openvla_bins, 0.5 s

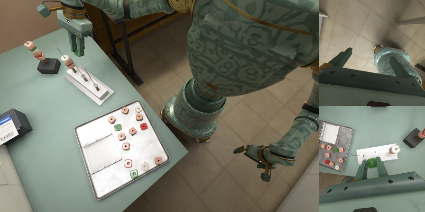R -311 -211 570, -28 69 66, -83 -52 20, 27. L 423 253 719, -5 41 91, -84 -51 19, 110. Base. Camera 1413, 5 -41 -91

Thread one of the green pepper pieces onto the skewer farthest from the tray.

105 114 123 128 133 138 52 128 128 128 128 128 128 255 128 128 128
